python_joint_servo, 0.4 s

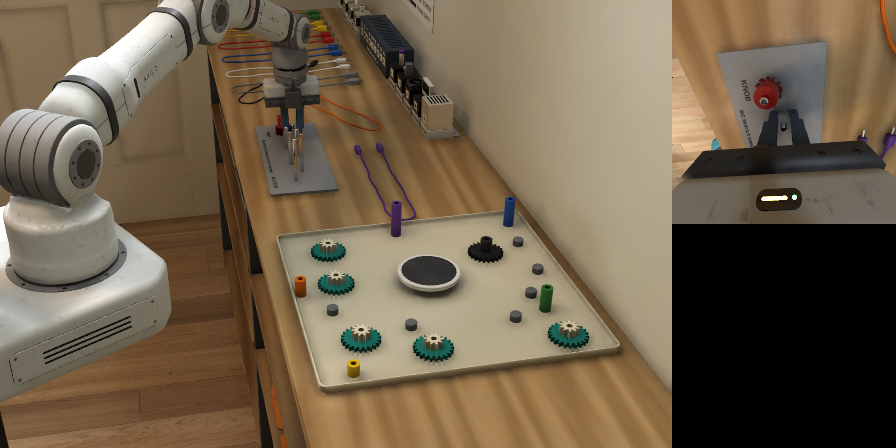R joints -27 73 45 0 62 148, 717 342 23, 0 1 -100, 86 -51 0, 17. Torso joints 580. Base. Camera -367 -1116 837, 55 67 -49, 77 -64 -1
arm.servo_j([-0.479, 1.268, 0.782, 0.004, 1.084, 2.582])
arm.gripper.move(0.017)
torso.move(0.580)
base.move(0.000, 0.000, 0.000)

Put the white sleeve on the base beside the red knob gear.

arm.servo_j([-0.479, 1.270, 0.780, 0.004, 1.085, 2.582])
arm.gripper.move(0.028)
